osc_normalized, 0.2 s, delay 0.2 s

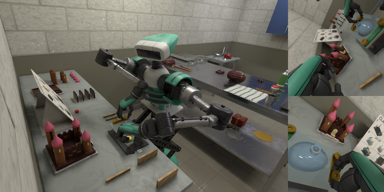R 332 68 88, 0 -1 -100, 97 -23 0, 20, tips 14 31 124, 24 65 124, 6 68 125, -10 40 61, -21 39 55. L 519 366 187, 39 -13 -91, -4 99 -16, 16, tips 17 -26 107, 17 -69 108, 6 -44 74, -10 -40 66, -21 -39 60. Base. Camera 771 787 658, -55 -70 -45, -80 59 7

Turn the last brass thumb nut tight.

[0.007, 0.004, 0.000, 0.001, 0.001, -0.162, 0.90, -0.002, 0.000, -0.006, 0.000, 0.000, 0.000, 0.000, 0.000, 0.000, 0.000, 0.000, 0.000, -0.002, 0.007, -0.006, 0.000, 0.000, 0.000, 0.000, 0.000, 0.000, 0.68, 0.000, 0.000, 0.000, 0.000, 0.000, 0.000, 0.000, 0.000, 0.000, 0.000, 0.000, 0.000, 0.000, 0.000, 0.000, 0.000, 0.000, 0.000]
